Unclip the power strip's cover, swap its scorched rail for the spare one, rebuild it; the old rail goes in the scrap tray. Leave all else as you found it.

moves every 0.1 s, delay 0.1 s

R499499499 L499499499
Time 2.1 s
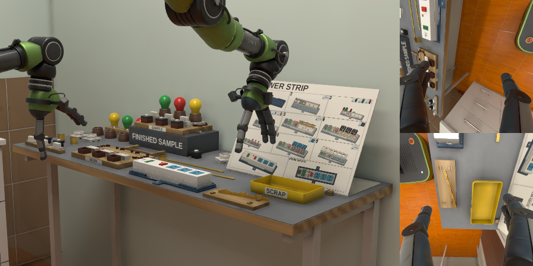C510 R537570622500600500560500580126t500425646i512574647m488574647e498483572 L409569637529588538447548430126t500575645i512426647m488426647e350516559

hold
hold
L500500499
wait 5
R499499498500499500500t500501500i500499500m500499500 L499500500500502500500t500499500i500501500m500501500
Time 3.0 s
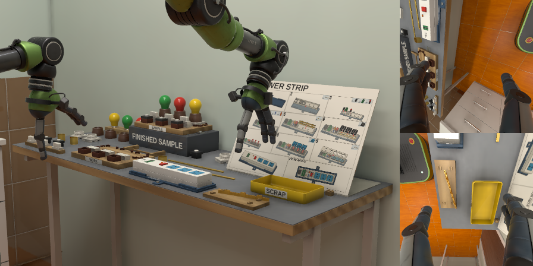C510 R537570623500600500560500580126t500425646i512574647m488574647e499483572 L409569637529588538447548430126t500575645i512426647m488426647e350516559

R499502498500493500500t500509500i500491500m500491500 L499503500499509501500t500491500i500509500m500509500
R499506498500486500500t500512500i500488500m500488500 L498507500498519502500t500488500i500512500m500512500
R499508499500479500500t500511500i500489500m500489500 L498509501497530503500t500489500i500511500m500511500
R499508499500474500500t500510499i500490499m500490499 L499509501497538504500t500489500i500510500m500510500
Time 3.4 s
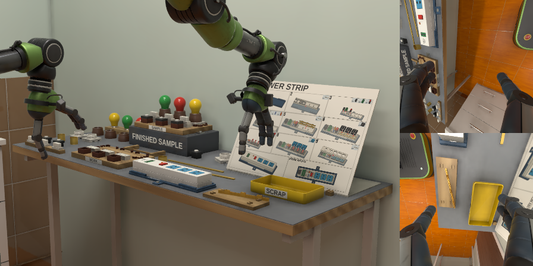C510 R537572622500600500551500586111t500435646i512563647m488563647e499482573 L409571637533589532437546438113t500565646i512436647m488436647e351516559

R499507499500468500500t500511500i500489500m500489500 L503509501497545506500t500492501i500506501m500506501
R498508499500464500500t500511500i500489500m500489500 L508509498498551507500t500499500i500502500m500502500
R498508498500462499500t500512500i500488500m500488500 L516509495499554508500t500494500i500504500m500504500
R499508497500462499500t500511497i500489496m500489496 L525509492500555508500t500480500i500515501m500515501
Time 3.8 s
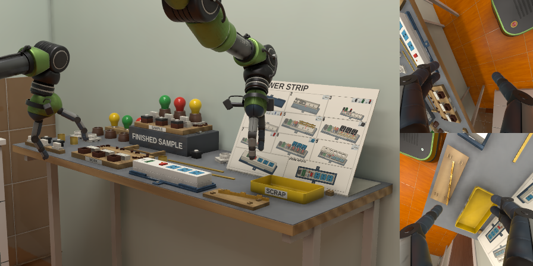C510 R537575623499600500514500599086t500448646i512551647m488551647e496481575 L411575636538592508410539481099t500558646i512443647m488443647e355518564

R498508494500462499500t500511492i500489491m500489491 L537509488501555508500t500498500i500502500m500502500
R499508489500462500500t500513486i500487485m500487485 L547508484502555508500t500505499i500498499m500498499
R497509478500462500500t500508495i500497500m500497500 L558507480504555507500
R496507466501462500500t500513497i500492499m500492499 L565506477505555506500i500496499m500496499
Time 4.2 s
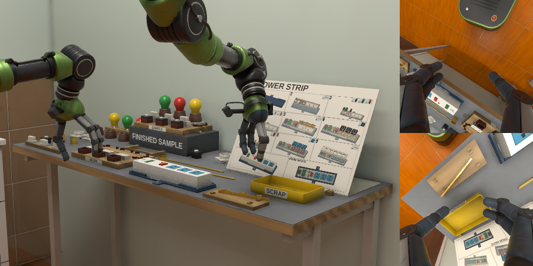C510 R536578620500600500467500594054t500463636i512535636m488535636e489492569 L425578632526596486415529544090t500554646i512447647m488447647e359519573

R495506453501461499500t500503494i500497494m500497494 L570505475506555505500
R494503443501461499500t500508496i500492495m500492495 L571503474507555504500
R494502437500461499500t500514493i500489495m500489495 L571501474507554502500
R493500434500462499500t500498500i500502500m500502500 L571500474507554501500
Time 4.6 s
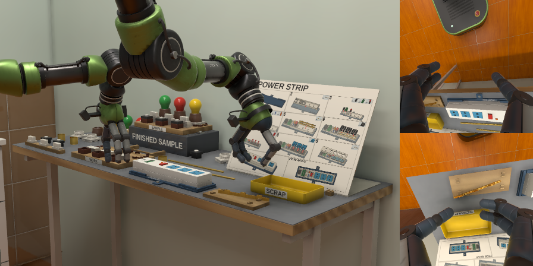C510 R535580604500600501427499568040t500472632i512529633m488529633e477510548 L449580623507598482462519590095t500556645i512445647m488445647e371519582

R493500434500462499500t500493498i500504497m500504497 L570499474507554500500
R493500435500462500500 L570499475508555498500
R493500435500462500500 L566499476507555496500
R493499436500463499500 L562499477507553495500
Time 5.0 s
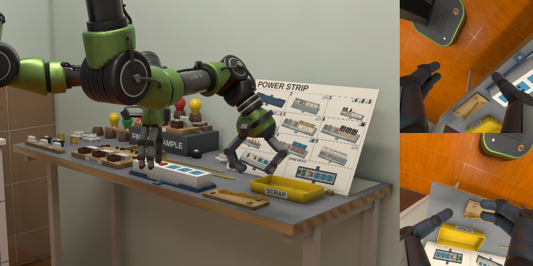C510 R533580581499600500404499527045t500468630i512531631m488531631e462519523 L474580615496599490528510596095t500556645i512445647m488445647e386517584

R494499442500468499500 L554499480505545495500
R495499451500474499500 L546499484504536495500
R496499463500480499500 L534499489502528495500
R497500475500484499500 L524500493501523496500
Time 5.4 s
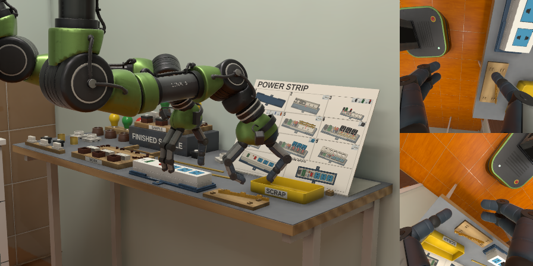C510 R532580561500600500401500489047t500467629i512531631m488531631e447519507 L494580608497600499574503568095t500556645i512445647m488445647e397514584

R497499486500490499500 L512500496500514497500
R498499494
hold
L498499500500500499500
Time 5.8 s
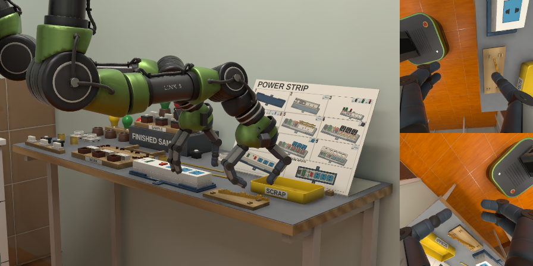C510 R531580556501600500402501478047t500467629i512531631m488531631e442519504 L499580606499600500584500554095t500556645i512445647m488445647e399513584

hold
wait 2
R498499500 L498499500
R497499500 L497499500
hold
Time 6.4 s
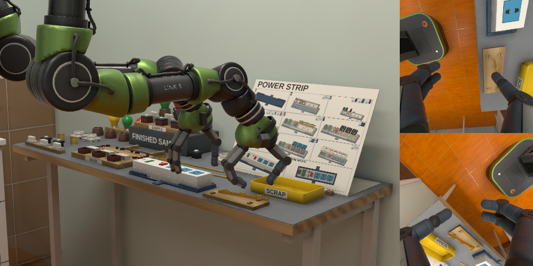C510 R531580556501600500402501478047t500467629i512531631m488531631e442519504 L499580606500600500584500554095t500556645i512445647m488445647e399513584

hold
hold
B501501501
B508505510
B520513527
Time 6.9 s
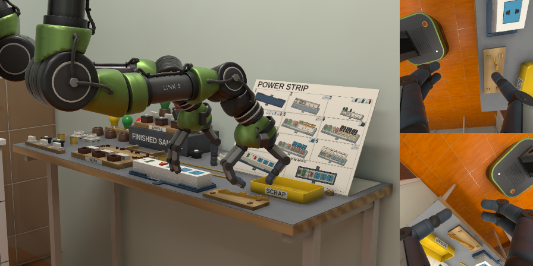C510 R531580556500600500402501478047t500467629i512531631m488531631e441518504 L498580607500600500584500555095t500556645i512445647m488445647e398514584

B532522543
B540528553
B542529557
R499500503499500500500 B538526552
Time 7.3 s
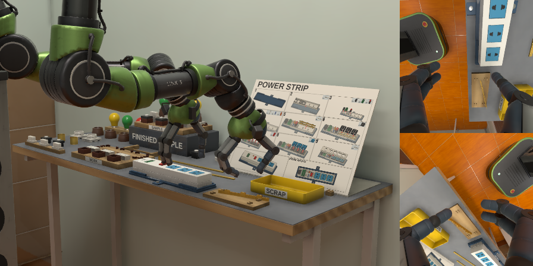C510 R527580585500600501406501467047t500467629i512531631m488531631e444518524 L489580631500600501577499564095t500556645i512445647m488445647e392514598

B529520540
B516511522
hold
hold
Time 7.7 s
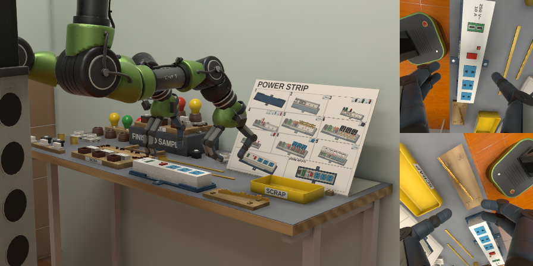C510 R520580618501600499410500456047t500467629i512531631m488531631e445518545 L476581660500600499569500573095t500556645i512445647m488445647e384514612

hold
hold
hold
hold
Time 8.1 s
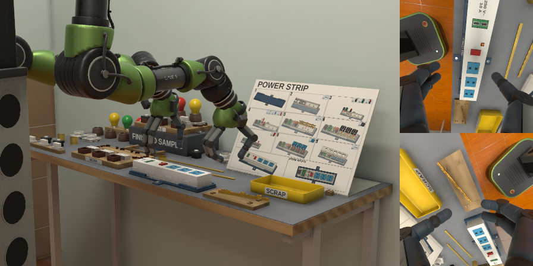C510 R520580614500600501410500456047t500467629i512531631m488531631e445518545 L477580656500600501569499572095t500556645i512445647m488445647e385514612

hold
hold
hold
hold
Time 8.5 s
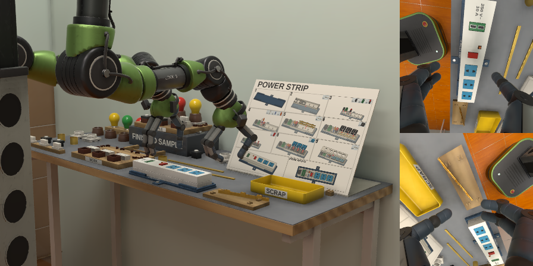C510 R520580616500600500410500456047t500467629i512531631m488531631e445518545 L477580658500600500569500572095t500556645i512445647m488445647e385514612

hold
L500501501t500499500i500501500m500501500
L502508502t500491500i500509500m500509500
L505517504t500495500i500504500m500504500
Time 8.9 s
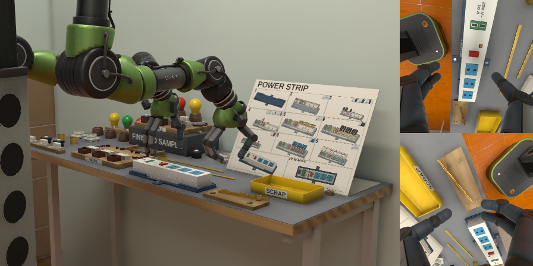C510 R520580616500600500410500456047t500467629i512531631m488531631e445518545 L477580657500600500569500572095t500556645i512445647m488445647e385514612

L508527504500501500500t500483500i500513501m500513501
L509533505t500495500i500505500m500505500
L506531503i500505500m500504500
L502525502
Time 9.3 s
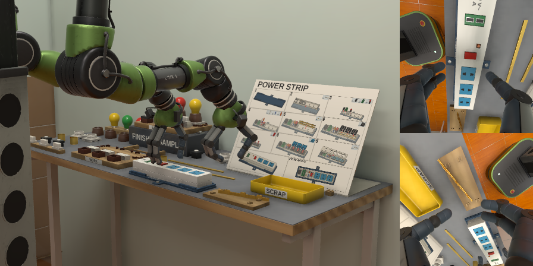C510 R520580616500600500410500456047t500467629i512531631m488531631e445518545 L480589659500600500569500572072t500543646i512455647m488455647e390511615

L500514500
hold
hold
hold
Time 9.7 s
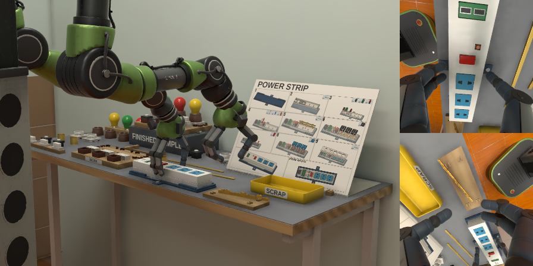C510 R520580616500600500410500456047t500467629i512531631m488531631e445518545 L481596660500600500570500572073t500545645i512456647m488455647e393510616

hold
Lt500496500i500504500m500504500
Lt500495500i500505500m500505500
L499499500t500495500i500505500
Lt500495500i500505500m500505500
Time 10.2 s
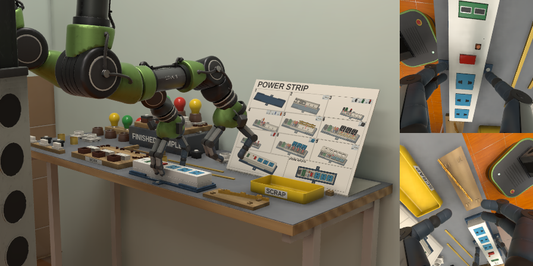C510 R520580616500600500410500456047t500467629i512531631m488531631e445518545 L481596660500600500570500572068t500543645i512458647m488458647e393510616

Lt500495500i500505500m500505500
Lt500495500i500505500m500505500
L499498500t500495500i500505500m500505500
L499497500t500495500i500500499m500500499
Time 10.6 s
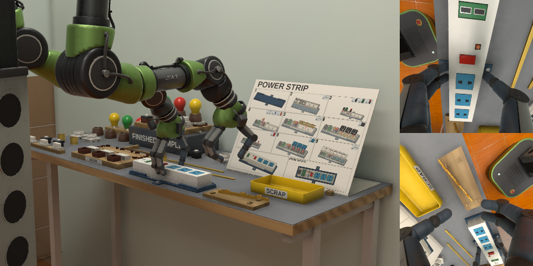C510 R520580616500600500410500456047t500467629i512531631m488531631e445518545 L481596660500600500570500572058t500537646i512463647m488463647e393510616

L499495500t500494499i500505499m500505499
L499495500t500481495i500516497m500516497
L499494499t500469489i500526494m500526494
L499494499t500465486i500529492m500529492
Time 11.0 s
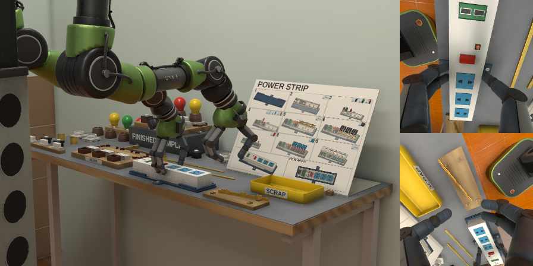C510 R520580616500600500410500456047t500467629i512531631m488531631e445519545 L481595660500600500570500572054t500534645i512464647m488464646e393510616

L499494499t500465486i500530492m500530492
Lt500466487
hold
hold
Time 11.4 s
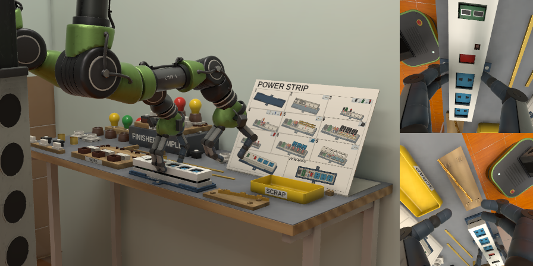C510 R520580616500600500410500456047t500467629i512531631m488531631e445518545 L481594659500600500570500572052t500533645i512464646m488464646e392510616

hold
L499495500499500500500
L499489500499500501500
L499483500499500501500
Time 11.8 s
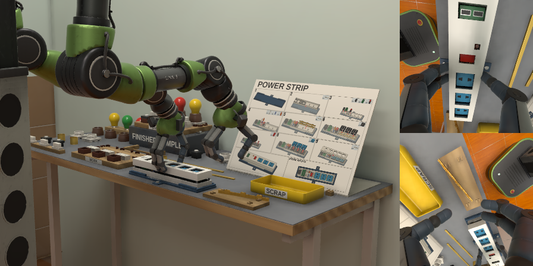C510 R520580616500600500410500456047t500467629i512531631m488531631e445518545 L481593660500600499570501572052t500533645i512464646m488464646e392510616

R497500501 L498479501
R491503508500497500500 L492474505500498500500
R484508518500493500500 L484471512500495500500
R474515530500488500500 L473476523500490500500
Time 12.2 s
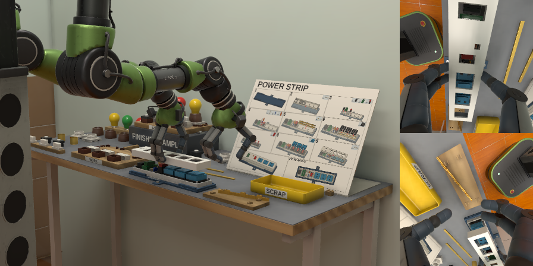C510 R519581618500600500411500454047t500467629i512531631m488531631e446518545 L479585661499600499569501573052t500533645i512464646m488464646e391511615

R467522539500485500500 L462486532500486500500
R463527544500483500500 L456494538500483500500
R463527545500483500500 L454497540500482500500
R467525539501485500500 L454497540501482500500
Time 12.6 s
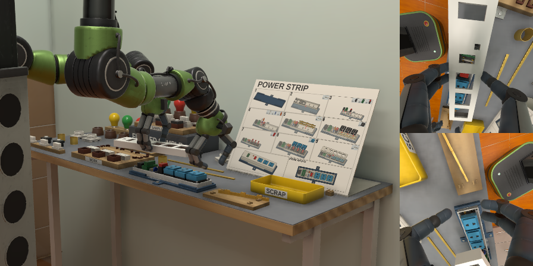C510 R508589631500600499421500439047t500467629i512531631m488531631e450519546 L467580672500600499555501583052t500533645i512464646m488464646e383514616

R474521531501488500500 L454496540501483500500
R484516518501492501500 L454497538501483500500
R492512507 L457497536501484500500
R498509501 L464497530501487500500
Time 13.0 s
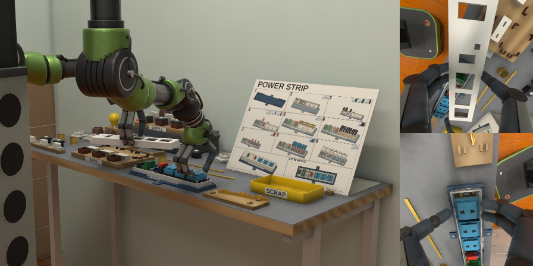C510 R499597641500600499430500428047t500467629i512531631m488531631e454520552 L450580686500600499536501593052t500533645i512464646m488464646e377515617

R500506499 L473497522501490500500
R500504499 L484498512500494501500
hold
hold
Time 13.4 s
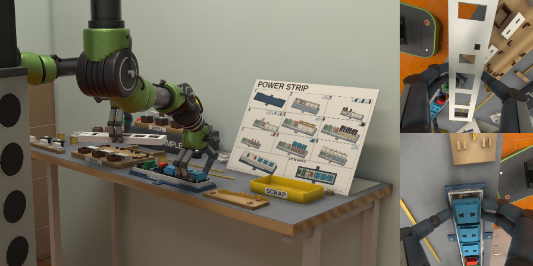C510 R499599641500600500430500428047t500467629i512531631m488531631e454520552 L441579694500600499525501597052t500533645i512464646m488464646e374516618

hold
hold
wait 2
R500499500 L500499500
hold
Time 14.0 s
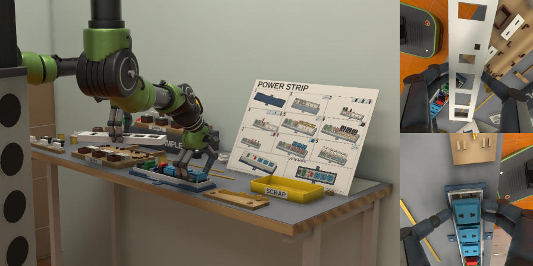C510 R499599641500600500430500428047t500467629i512531631m488531631e454520552 L441579694500600499525501597052t500533645i512464646m488464646e374516618

hold
hold
Rt500504500i500496500m500496500
Rt500508500i500493500m500493500
Rt500502499i500498499m500498499
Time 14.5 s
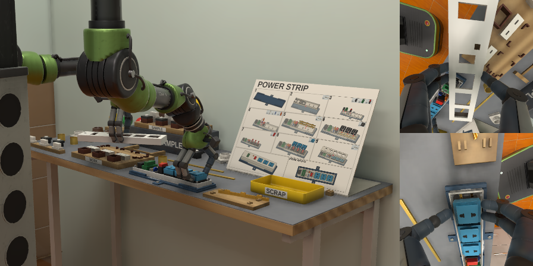C510 R499599642500600500430500428046t500468629i512531631m488531631e454520553 L442579694500600499525501597052t500533645i512464646m488464646e374516619

Rt500502500i500497500m500497500
Ri500499500m500499500
Rt500505499i500497500m500497500
Rt500507498i500496499m500496499
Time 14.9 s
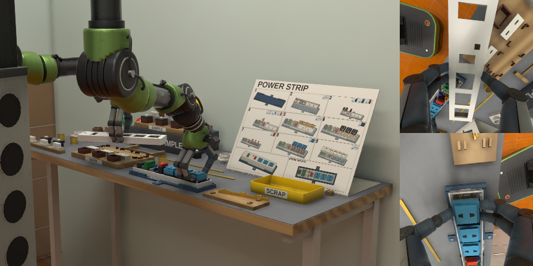C510 R499599642500600500430500428039t500472629i512528631m488528631e454520553 L442579694500600499525501597052t500533645i512464646m488464646e374516619

hold
Ri500495498m500495498
Ri500494498
R499498499
